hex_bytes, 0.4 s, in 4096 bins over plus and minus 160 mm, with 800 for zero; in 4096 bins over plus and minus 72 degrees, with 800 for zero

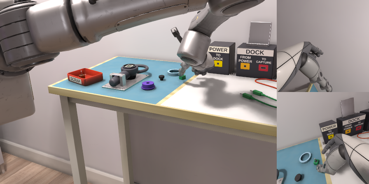R 148 347 1081, -37 67 64, 86 0 50, 25, tips 14 22 134, 16 79 135, 7 47 80, -11 43 71. L -459 78 1394, 99 -4 10, 9 -17 -98, 104, tips 9 10 133, 25 -112 135, 6 -113 135, -11 -113 131. Base. Camera 1185, -2 36 93, 100 7 0

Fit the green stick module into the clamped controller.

7FF7FD8937FB7FE805D6680E83E8048017C3801800800800800800800800800800800800800000800800800800800800800800800800800800800800800
